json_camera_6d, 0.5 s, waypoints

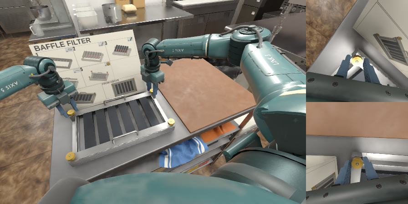R -4 -56 664, 0 69 72, 64 56 -53, 33. L -342 39 566, 0 70 72, 61 -57 55, 33. Base. Head -30 46. Camera 492, 0 -69 -72
{"right": {"position": [-0.004, -0.056, 0.664], "rotation": [0.772, -0.458, 0.440, 0.635, 0.558, -0.534], "gripper": 0.033}, "left": {"position": [-0.342, 0.039, 0.566], "rotation": [-0.789, -0.439, 0.431, 0.615, -0.565, 0.550], "gripper": 0.033}, "base": [0.000, 0.000, 0.000], "head": [-0.524, 0.804]}

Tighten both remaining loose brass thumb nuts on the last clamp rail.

{"right": {"position": [-0.003, -0.056, 0.665], "rotation": [-0.308, -0.688, 0.656, 0.951, -0.221, 0.216], "gripper": 0.033}, "left": {"position": [-0.342, 0.039, 0.566], "rotation": [-0.860, 0.371, -0.350, -0.510, -0.615, 0.601], "gripper": 0.033}, "base": [0.000, 0.000, 0.000], "head": [-0.524, 0.804]}
